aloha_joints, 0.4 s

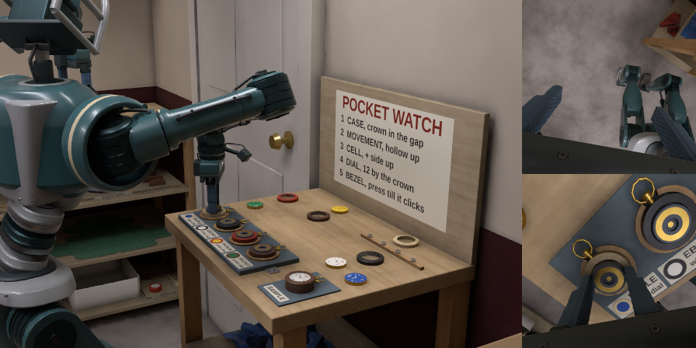R joints 106 27 -114 111 -82 70 -53, 395 -80 42, 0 0 -100, -74 -67 0, 39. L joints 13 116 23 125 -48 102 -138, 264 322 289, 0 0 -100, 0 -100 0, 110. Torso joints 367. Base. Camera -551 -1231 564, 67 69 -29, 72 -70 -1
[0.220, 2.017, 0.397, 2.180, -0.837, 1.776, -2.411, 1.00, 1.850, 0.471, -1.995, 1.939, -1.429, 1.213, -0.916, 0.35, 0.367, 0.000, 0.000, 0.000]

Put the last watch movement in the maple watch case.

[0.221, 2.017, 0.397, 2.180, -0.837, 1.776, -2.411, 1.00, 1.842, 0.469, -2.000, 1.937, -1.439, 1.207, -0.914, 0.26, 0.367, 0.000, 0.000, 0.000]
